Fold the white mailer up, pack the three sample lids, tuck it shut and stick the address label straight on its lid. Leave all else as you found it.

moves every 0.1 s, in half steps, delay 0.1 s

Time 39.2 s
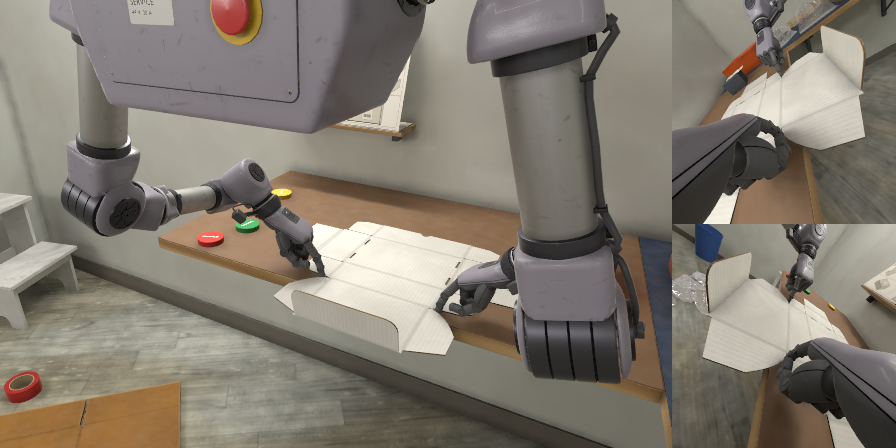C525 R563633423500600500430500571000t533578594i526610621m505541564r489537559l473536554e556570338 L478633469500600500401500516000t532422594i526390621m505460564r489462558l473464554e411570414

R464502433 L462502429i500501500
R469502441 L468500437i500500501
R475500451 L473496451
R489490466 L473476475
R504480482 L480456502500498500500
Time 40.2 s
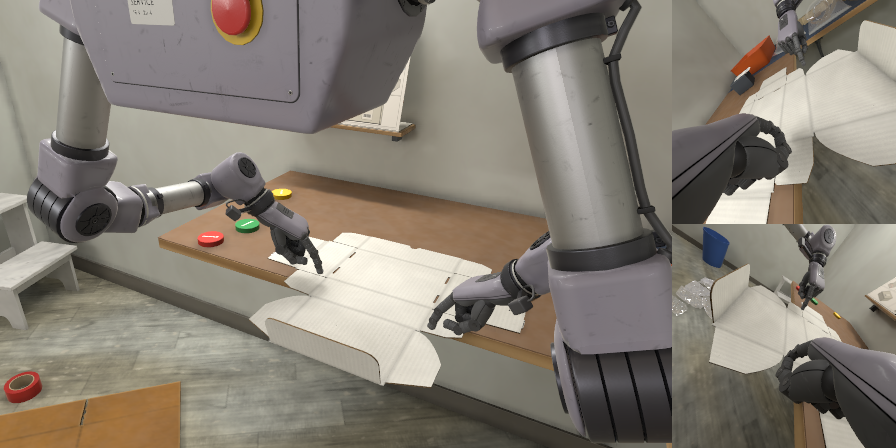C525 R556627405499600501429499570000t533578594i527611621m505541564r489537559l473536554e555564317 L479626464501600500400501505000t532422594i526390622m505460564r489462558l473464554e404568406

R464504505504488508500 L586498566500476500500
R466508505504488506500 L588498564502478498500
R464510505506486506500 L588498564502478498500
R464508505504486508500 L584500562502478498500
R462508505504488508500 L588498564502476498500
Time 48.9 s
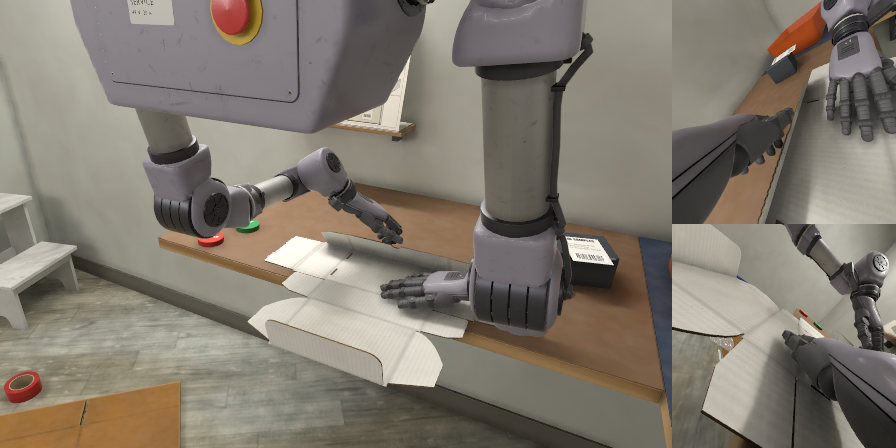C525 R547645438479597512414475545031t556604575i530645596m505656599r480646597l456622585e551572360 L520626480504600501403504477000t564404579i524419605m505416611r486422606l467432591e445573416

Rm500490511r501495505 L496504496500502502500
hold
Rm500490511r500496504
Ri499496504m500489511r501496504 Li500502500
Rr501495504
Rm500489512
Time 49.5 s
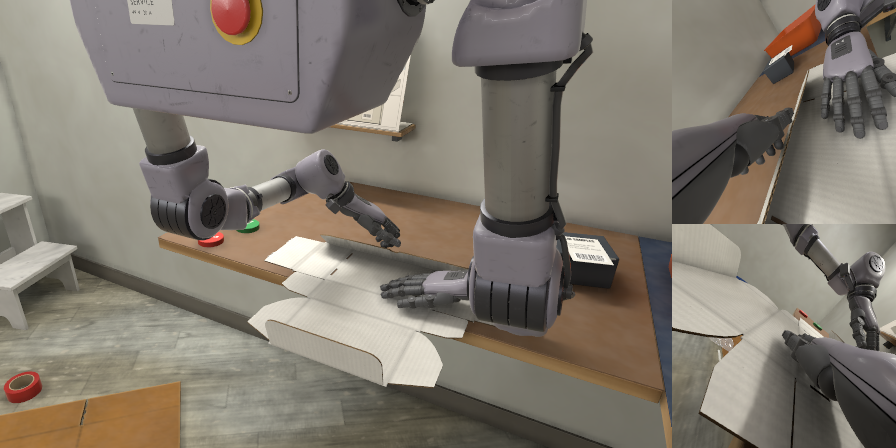C525 R547644438479597513414475544030t556604575i530644596m505655600r480645597l456622585e551572360 L520626479504600501403504478000t564404579i524421604m505416611r486422606l467432591e444573415

Ri499496505m500489512
Ri500497504r501495505 Li500501500
hold
Ri499496504m500488512 Li500501501
hold
Li500501501
Li500500501
Ri499496505
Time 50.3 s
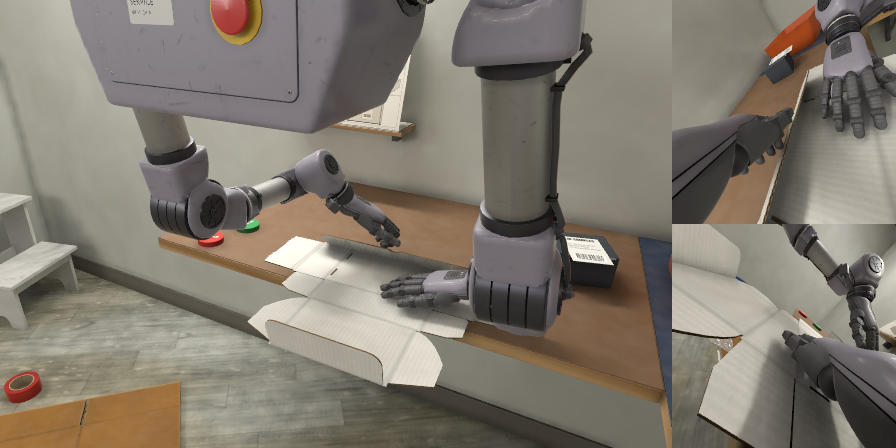C525 R547644439478597513414475544029t556604575i530643597m505654601r480643598l456622585e551572360 L520626479504600501403504478000t564404579i524421605m505416611r486422606l467432591e444573415

hold
Rm500488511r500496505
Ri500497504
Li500499500
Ri500497503r500497504
Rm500488512r500498503
Ri500498502m500487512
Ri500497503
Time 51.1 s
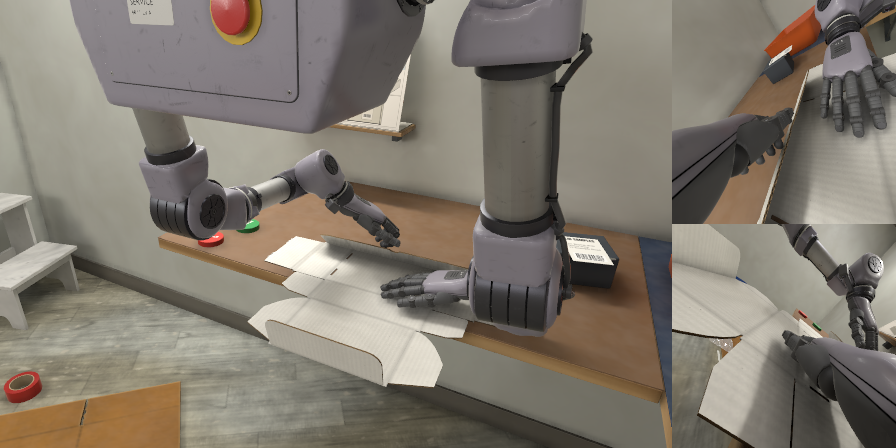C525 R547644439478597513414475544029t556604575i530643597m505654601r480644599l456622585e551572360 L520626479504600501403504478000t564404579i524420604m505416611r486422606l467432591e444573415

hold
Rm500487513
Rm500486513 Li500499501
Rm500486514
hold
hold
Li500500501
hold
Ri500497503
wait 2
Rr500497502 Li500500501
Ri500498502
Rr500499501
Rr500499501 L500506496
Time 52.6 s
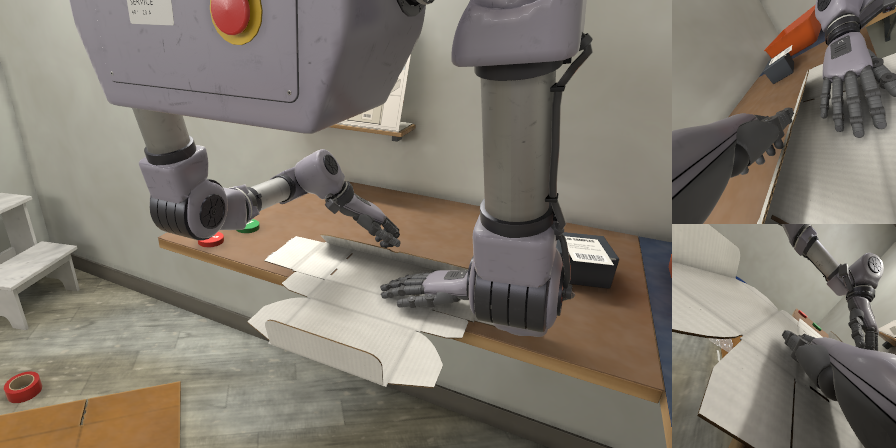C525 R547644439478597513414475545029t556604575i530643597m505654601r480644598l456622585e551572360 L520626479504600501403504478000t564404579i524420605m505416611r486422606l467432591e444573415

Ri500497503m500485514r500498502 L502504498
Rr500499501 L510494510500496500500i500499501
L521482523500492500500
Ri499497504r500498502 L527478533500490500500i500499501
Rr500499502 L527482535500490502500
L519490524500492500500
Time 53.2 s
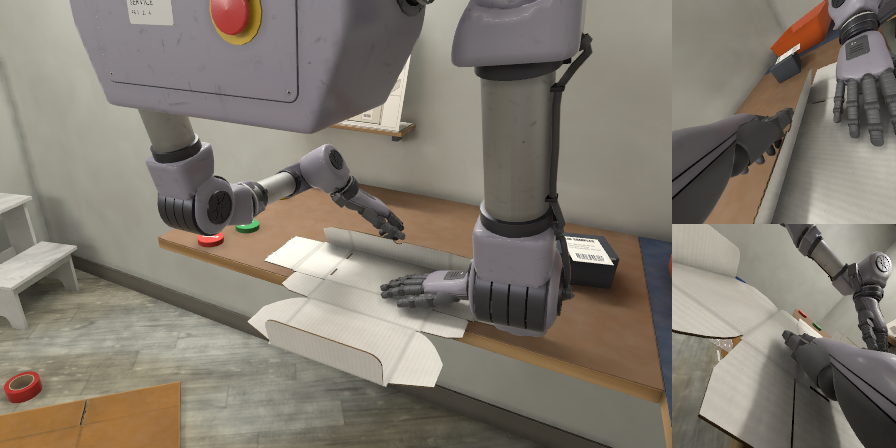C525 R547644439478597513414475545029t556604575i530643597m505654601r480644598l456622585e551572360 L523623483504600501404504474000t564404579i524419606m505416611r486422606l467432591e446572418

Ri500498503r500499501
Rm500484515r500499500 Li500501499
Ri500498502
Ri499495505r500499501
Li500501499
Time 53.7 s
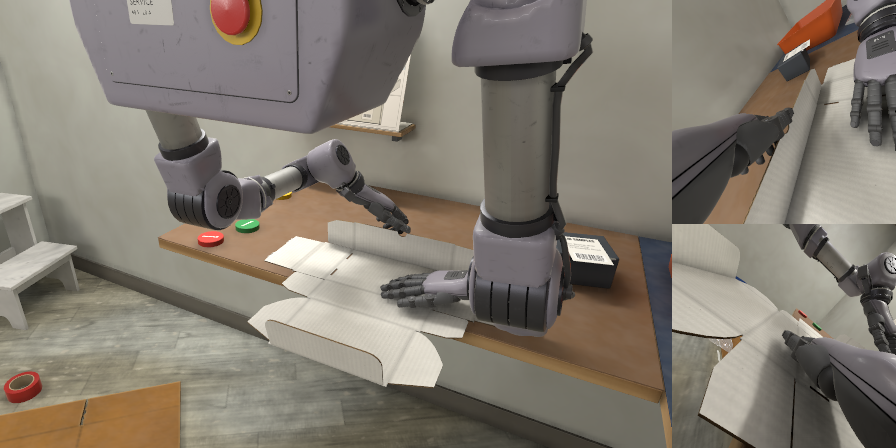C525 R547644439478597513414475545030t556604575i530643597m505654601r480644597l456622585e551572360 L525622486504600501405504470000t564404579i524419606m505416611r486422606l467432591e449571420

Ri500498502
Rr500499502 Li500502499
hold
Rr500499501
Rr500499500 L500500498
Rm500483515r500499501
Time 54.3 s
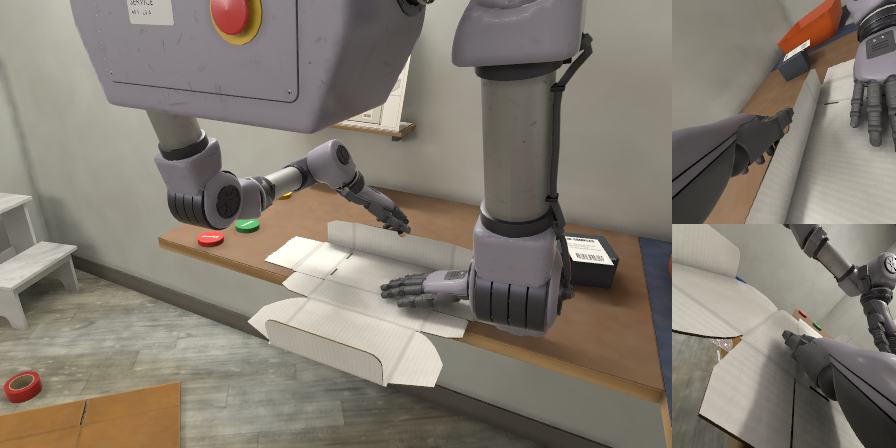C525 R547644439478597513414475545030t556604575i530643597m505654601r480645598l456622585e551572360 L525622486504600501405504470000t564404579i524420605m505416611r486422606l467432591e449571420

Rr500499501 L506500508500498500500
L519502524500494500500
Ri500498502 L527508537500490500500
L529514541500490500500
L523516531500492500500i500499500
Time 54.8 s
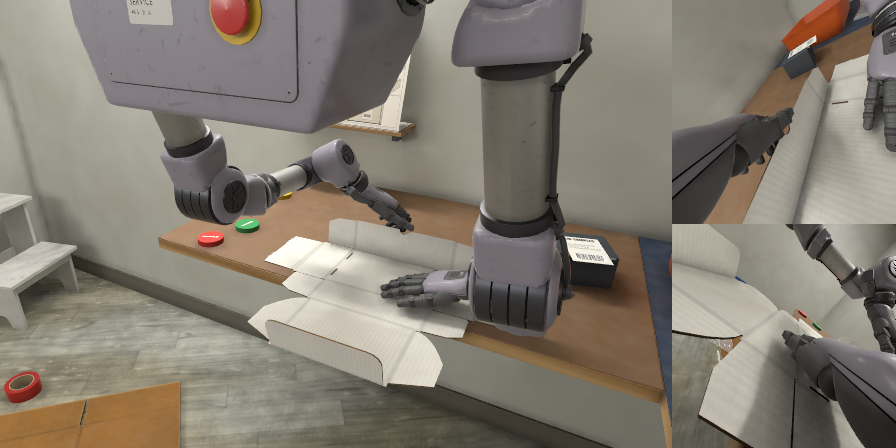C525 R547644439478597513414475545029t556604575i530643597m505654601r480644598l456622585e551572360 L528623490503600501406504467000t564404579i524421604m505416611r486422606l467432591e451570424

Rm500483516
Rr500500501
hold
hold
R502506496 L500464500
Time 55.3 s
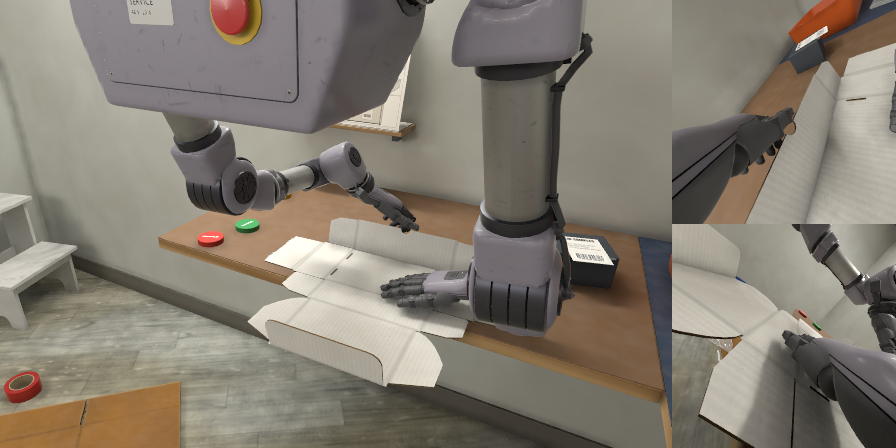C525 R547644439478597513414475545030t556604575i530643597m505654601r480645598l456622585e551572360 L531625494503600501407503463000t564404580i524420604m505416611r486422606l467432591e454568428

R502496496r500499500 L496430500
R502490496r500501498 L470420499502500496500
R504486496i500500499 L436432494502500494500
R502486496i500502498m500485512r500502497 L408450488504500492500
R500484498 L398460489504500490500
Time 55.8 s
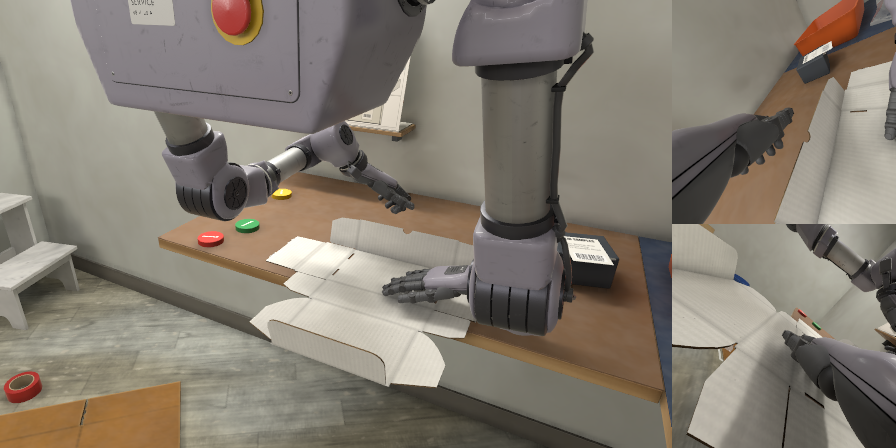C525 R547641438480597512414477546025t556604575i530641599m505647609r480643600l456622585e550572358 L525610494506600503407507463000t564404580i524420604m505416611r486422606l467432591e448570425

R502482500m500491507 L392464485504500488500
R504484504498502500500 L393468477504500488500
R510492516500500502500m500499501 L401478454504502486500
R513500526502500504500m500509493 L414490430504502486500
R517504532502500504500m500513489 L430502412504502486500
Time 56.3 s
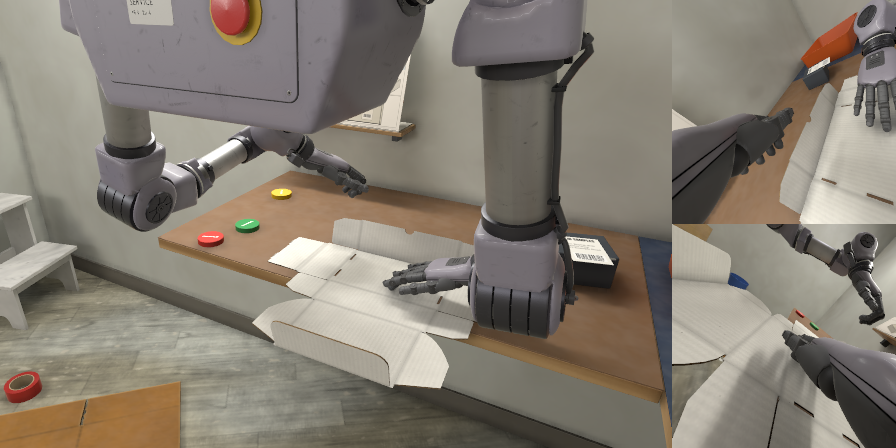C525 R548638440480597511414477546021t556604575i530643597m505636617r480642601l456622585e551572358 L500601489516598507408518464000t564404580i524420604m505416611r486422606l467432591e418571420

R517506530502500506500m500512490 L443510399504502486500
R517506532504500506500m500508492 L451516395504502486500
R517506534504500506500m500505494 L453518393506502484500
R515506532504500504500 L453518395506502484500
R515506532504500504500 L451520395504504486500
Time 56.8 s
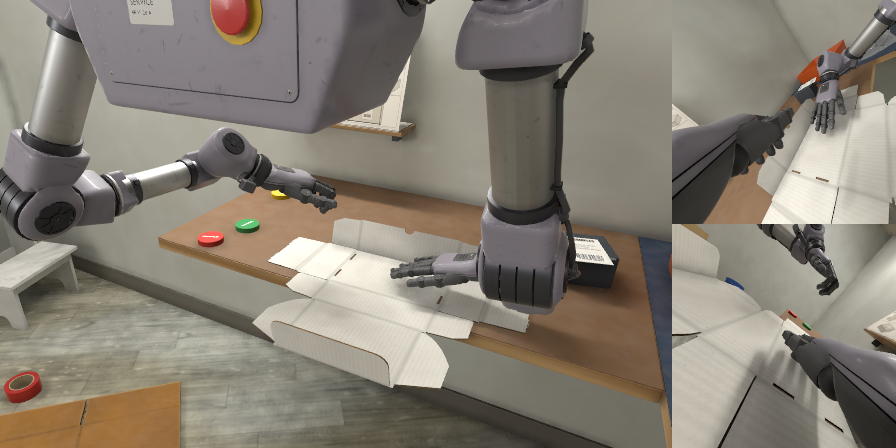C525 R552639448475596513416472546028t556604575i530643597m505650606r480642601l456622585e556569369 L486602464529595511411531467000t564404580i524420604m505416611r486422606l467432591e394564397

R515508526502500504500m500503496 L453518397504504486500
R513510524502500504500 L453518395506502486500
R506512514 L453518393506502486500
R502514504 L453520395506502486500
R500514502 L453520395504502486500
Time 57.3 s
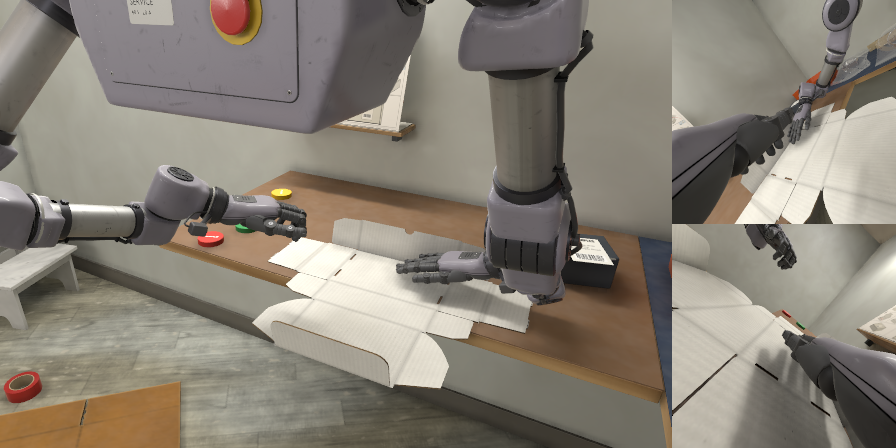C525 R555641454471594515417467545028t556604575i530643597m505650606r480642601l456622585e560565379 L474606438541590514415544471000t564404580i524420604m505416611r486422606l467432591e386550368

R500514502 L455520395504502486500
R500512502 L459522397506502486500
R500512500 L463532399506502486500
R500512500 L478554409506502484500
R502514500 L496576422506502484500
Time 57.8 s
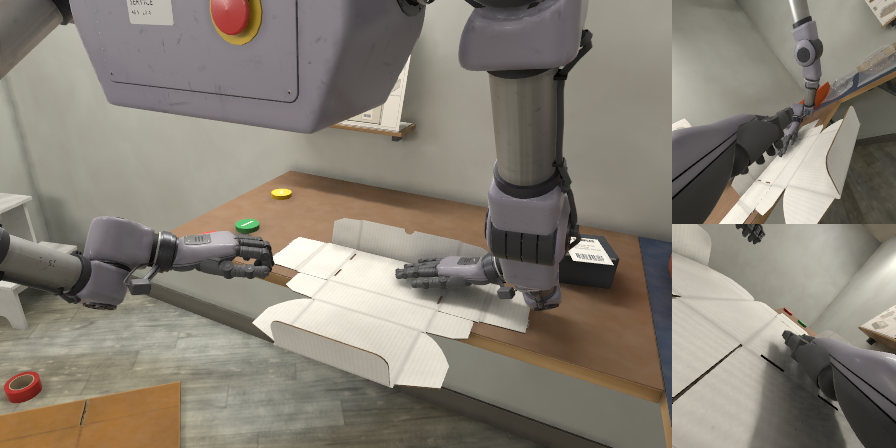C525 R555644454471595515417467545028t556604575i530643597m505650606r480642601l456622585e561563382 L464611412553583517421556475000t564404580i524420604m505416611r486422606l467432591e391536346

R502514500r500502497 L512592438506500484500
R500516498m500502497r500502497 L519596446504500486500
R500518500r500502497 L523600447504502486500
R498518498m500501498r500502497 L521596451504502486500
R498516498i500499501m500500499r500501498 L515562470
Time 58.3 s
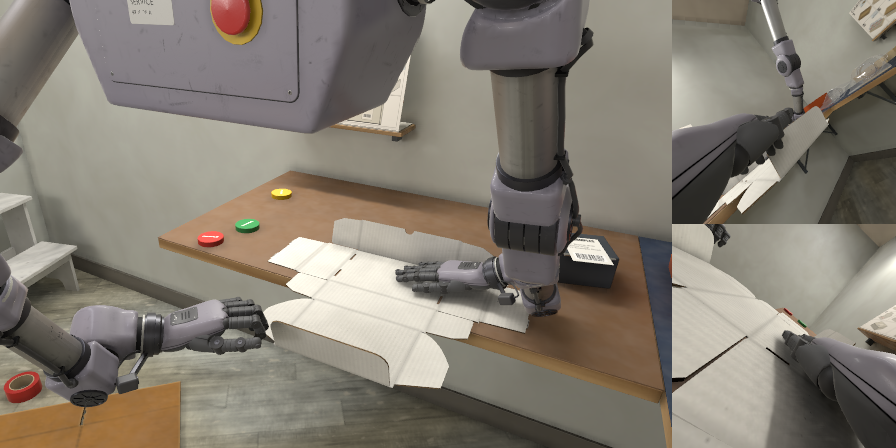C525 R555647454470594517417466544030t556604575i530644596m505654601r480645598l456622585e563561386 L466632395565573521430568478000t564404580i524420604m505416611r486422606l467432591e406546346

Rm500500499r500501498 L506524490
Ri500498503m500499499
Ri500497503m500499499r500500499
Rm500500499r500500498
Ri500498502m500500498r500500498
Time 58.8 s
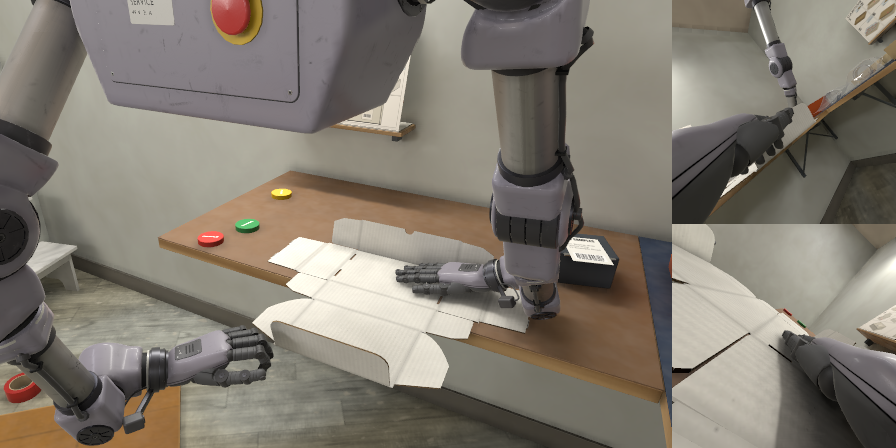C525 R555647454469593518417465544031t556604575i531645595m505656599r480646596l456622585e564560387 L468640391567571522433571479000t564404580i524420604m505416611r486422606l467432591e411552350

Ri500496504m500501497r500501496
Ri500497504m500501496r500502496 L496500502
Ri499496505m500502495r500502495
Ri499496505m500499499r500501496l500501499
Ri499495507m500498503r500499502
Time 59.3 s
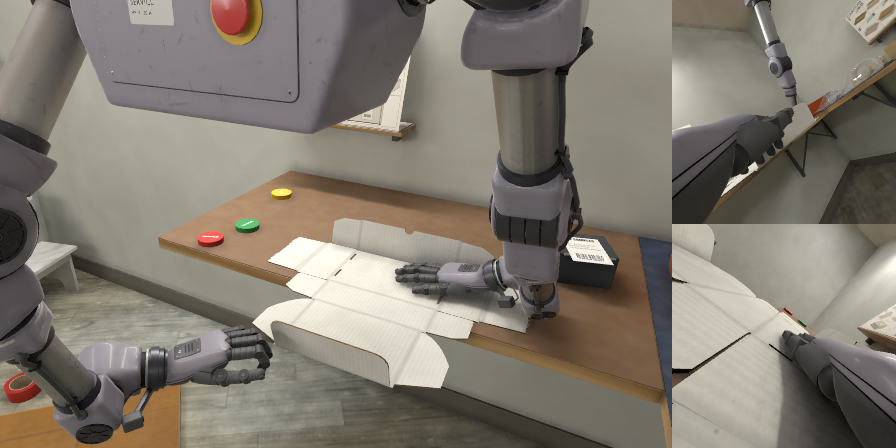C525 R555648454470594517417465544033t556604575i531646593m505657595r479648592l456623585e563560387 L468640392567571521432571479000t564404580i524420604m505416611r486422606l467432591e411552350

Ri499494507m500496507 L500500500
Ri499493508r500497505 Li500497502m500499501
Ri499492508m500496506r500497505 Lt498498499i501483508m500490506r500497502l500499500
Rm500496506r500496505 Lt496495497i504460506m500468509r498480508l498491505
Ri499493508m500497504 Lt494494496i505451498m500449502r496457506l494472508
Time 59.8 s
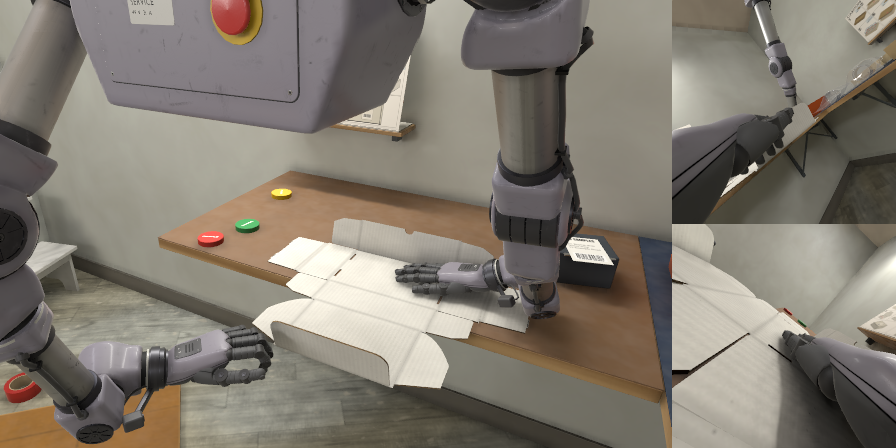C525 R555647454469594517417465544032t556604575i531645595m505656598r480647594l455623584e564560387 L468640392567571521432571479000t564404579i524415608m505414613r486421606l467432591e411552350

Rm500496505 Lt495495496i504460490m500448490r495444493l492460502
Ri499493508m500495505 Lt494496498i502478488m500465485r496455485l492460492
Rm500495506r500498503 Li501491492m500482487r498476486l495475488
Ri499492508r500498504 Li500498497m500495495r499494495
Rm500495506 Lt499504506i499506506m500523515r501508507l500499498
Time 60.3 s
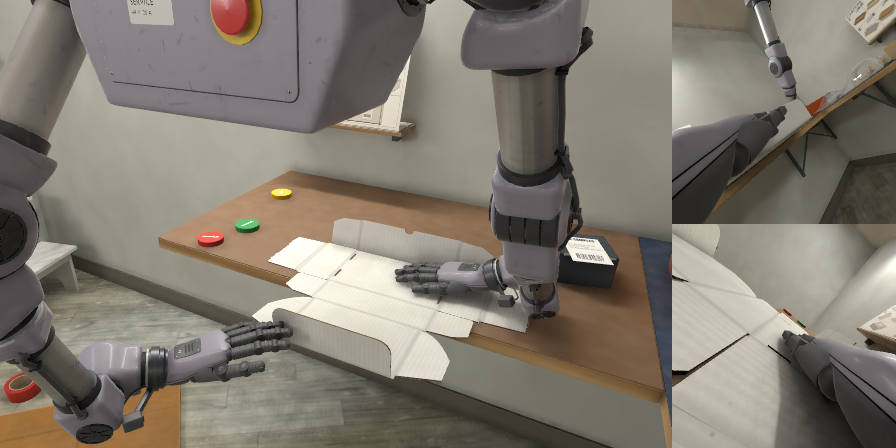C525 R555647455469594517417465544031t556604575i530644596m505655600r480646596l455623584e563560387 L468640392567571521432571479025t557397575i530362602m505352608r480360603l458386593e411552350

Ri499492508 Lt496512513i498514512m500580517r505554521l504518511
Ri499492508m500494506r500497504 Lt488518517i497524518m500607478r509596496l513562511
Ri499492508m500495506r501496504 Lt479520514m500582443r507592456l516580478
Rm500494506r501495505 Lt482515508r504553441l512562457
Ri499492509r500497502 Lt490506501i499508504
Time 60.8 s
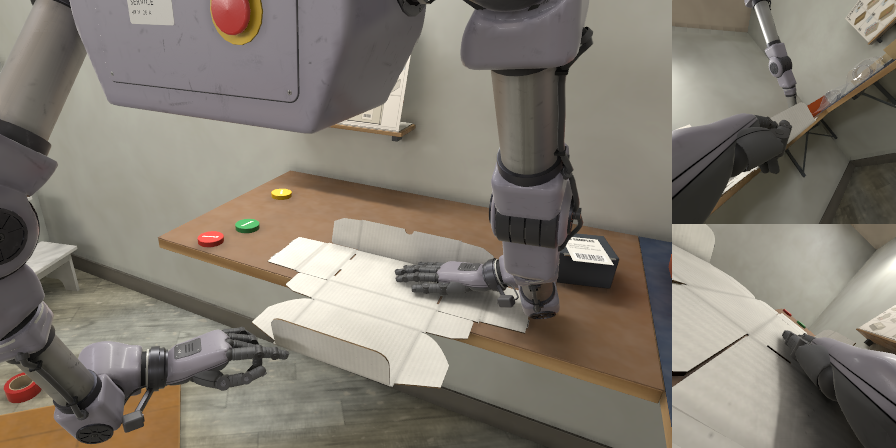C525 R555647455469593518418464544030t556604575i530643596m505655601r480645597l455623584e563560387 L468640392567571521432571479000t549409589i528378615m505446608r487434615l465421604e411552350

Lt497505501m500499493
Rm500495506r500499501 Lt498502500m500500497r500499494l500500494
Ri499493507r500499500 L506518506t498502500l500499496
Rr500499500 L514548516500498500500t499501501
Rr500499500 L527566531500496500500l500499498
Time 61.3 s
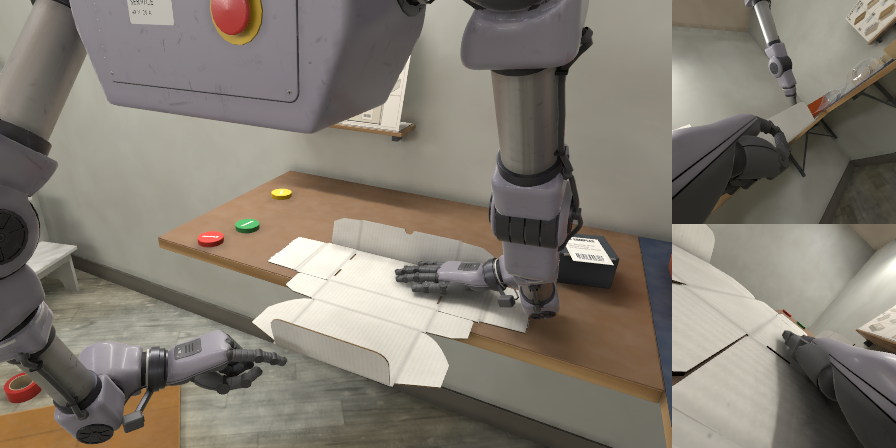C525 R555647455468593518418464544029t556604575i530643598m505654602r480644599l455623584e563560387 L468641392567571521432571479000t533422594i526389621m505460564r489463560l473465556e411553351

Rr500499499 L531560543500496500500
Rm500495505 L531528547500496498500
Rr500499499 L525484539502496494500
Ri499493507r500498500 L519446526506496488500
Rm500494506r500501497 L512424514508494482500
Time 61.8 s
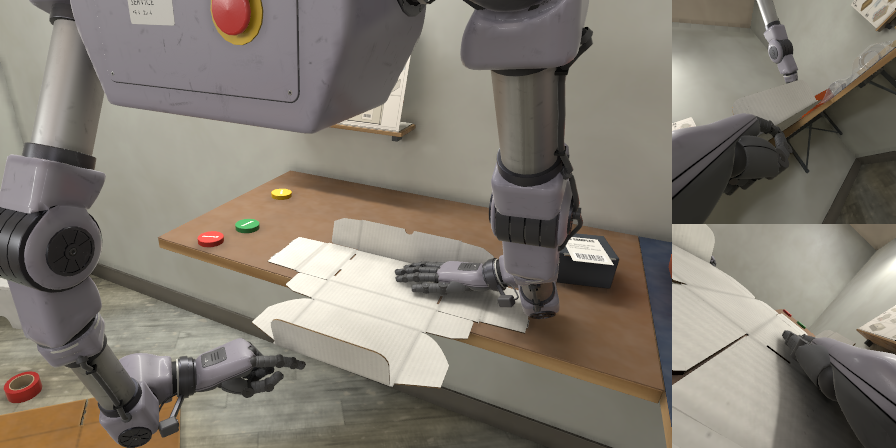C525 R555647455469593518417464543030t556604575i530643597m505654601r480644597l455623584e563560387 L475651401568569524435572477000t533422595i526390621m505460564r489462559l473464554e419562362

Rm500494507r500502497 L514418512507492478500
Rm500493507r500503497 L516416518507492478500
Rr500501501 L523428533508492482500
Rm500493508 L529452551506492490500i500499499
Rm500493508r500499503 L538476569502492496500
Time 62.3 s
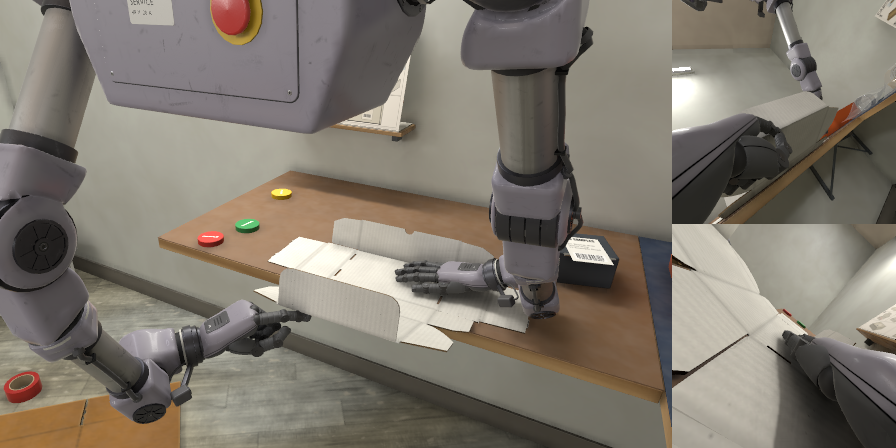C525 R555647455469593517418464544030t556604575i530643597m505654600r480647593l455623584e564560387 L480630408577555532449583478000t533422595i526391622m505460564r489462559l473464554e418557353

Rr500498503 L542494579498492502500i500498499
Rm500492508 L540508581496494506500
Ri499493508m500492509 L540518583496496508500
Rm500492509 L538524581494500510500i500497499
L538526579494502510500i500496499
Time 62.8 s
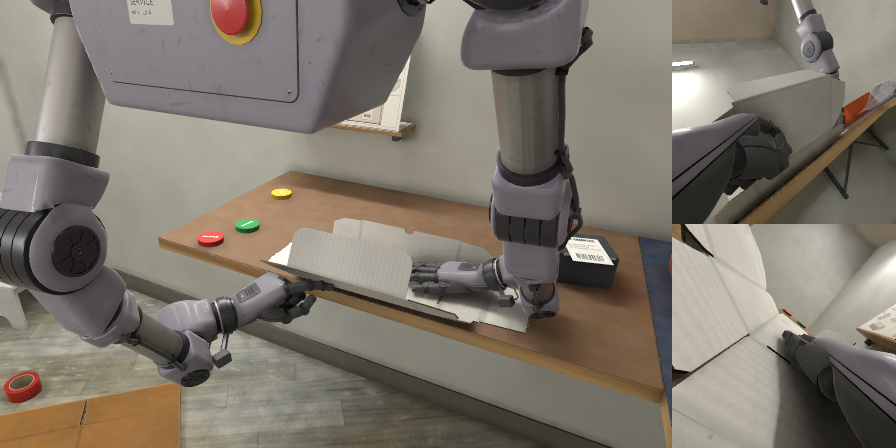C525 R555647455469593517418464544030t556604575i530643597m505654601r480645596l455623584e563560387 L490629427574557536449582475000t533422595i526392622m505460564r489462559l473464554e423562360

Rm500492508r500499502 L536516573494506514500
Ri499494507m500491509 L534498565492510516500i500496498
L533480557492512518500
Ri499494506r500500499 L537474555492512518500i501495498
Ri499493507r500499501 L537480557492510516500
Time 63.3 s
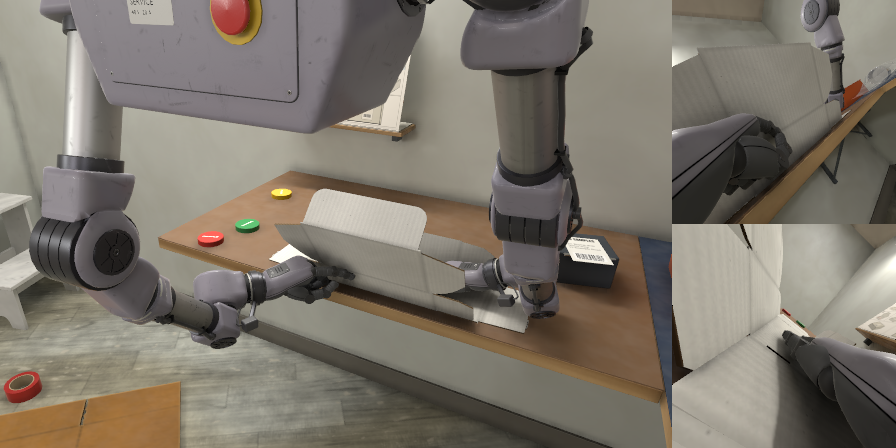C525 R555647455469593517418464545030t556604575i530643597m505654601r480645597l455623584e564560387 L499632444569567528438574476000t533422595i526393622m505460564r489462559l473464554e426568372

Rr500500499 L537494559494508514500
Ri499494506r500498502 L535510559494504512500i501495498
Rm500491509 L529528553496500510500
Ri499493506 L519530538
L508518518498500504500
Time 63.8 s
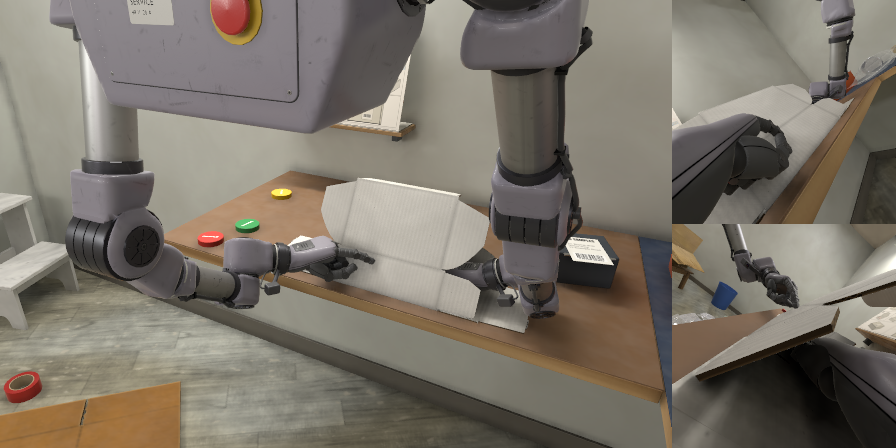C525 R555647455469593517418464544029t556604575i530643597m505654601r480645597l455623584e564560387 L507632458562575521428566477000t533422595i527387620m505460564r489462559l473464554e430572385

L502506502
Ri499492507
Ri499492508 Li500502501
Li500503501
Ri499493507
Ri499492508 Li500504502
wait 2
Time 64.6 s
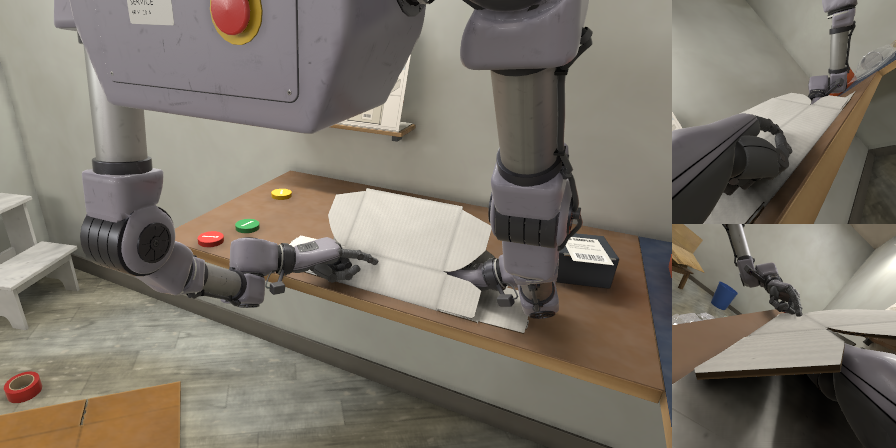C525 R555647455469593518418464544029t556604575i530642597m505653602r480645597l455623584e563560387 L508634461562576520428565477000t533422595i527385619m505460564r489462559l473464554e431573388

Li499506502
Li499507503
Ri499493508 Li499508503
Rm500491509
Ri499493508 Li499508503
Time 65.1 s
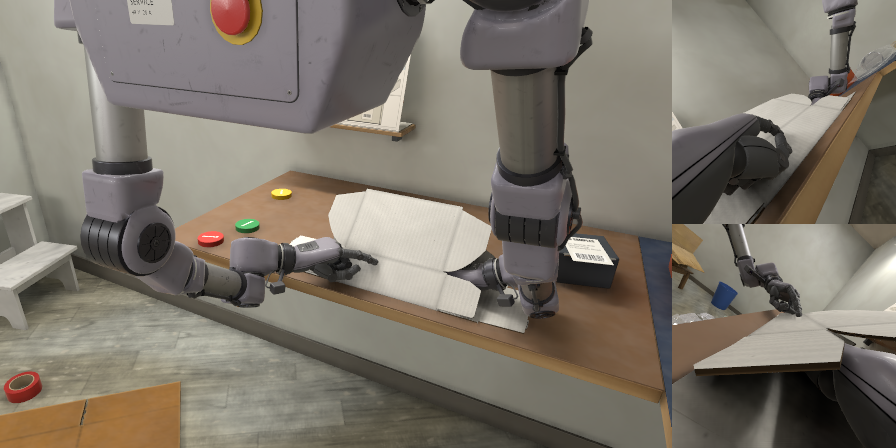C525 R555647455469593518418464544029t556604575i530643597m505653602r480645597l455623584e563560387 L509634461562576520428565477000t533422595i527387620m505460564r489462559l473464554e431573388

Ri499494507 Li499509503
Rr500499502
Ri499495506 Li499509503
Li499509503
Ri499495505r500500501 L498506498i499510503
Ri499494506
